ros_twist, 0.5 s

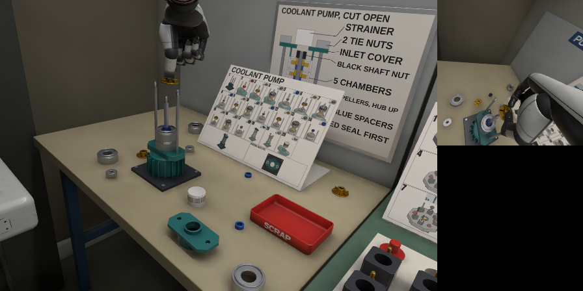R 544 -87 277, -4 5 -100, 74 68 0, 5, tips 25 47 155, 26 82 158, 10 64 90, -14 61 80, -32 59 72. Base. Camera 46 -711 457, 68 61 -41, 69 -72 7

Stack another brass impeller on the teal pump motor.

twist: {linear: {x: -0.016, y: 0.010, z: -0.056}, angular: {x: 0.00, y: 0.00, z: 0.05}}
gripper: {position: 0.000}
thumb: {thumb_x: 0.000, thumb_y: 0.000, thumb_z: 0.000}
index: {index_x: 0.000, index_y: 0.000, index_z: 0.000}
middle: {middle_x: 0.000, middle_y: 0.000, middle_z: 0.000}
ring: {ring_x: 0.000, ring_y: 0.000, ring_z: 0.000}
little: {little_x: 0.000, little_y: 0.000, little_z: 0.000}
cmd_vel: {linear: {x: 0.000, y: 0.000}, angular: {z: 0.000}}
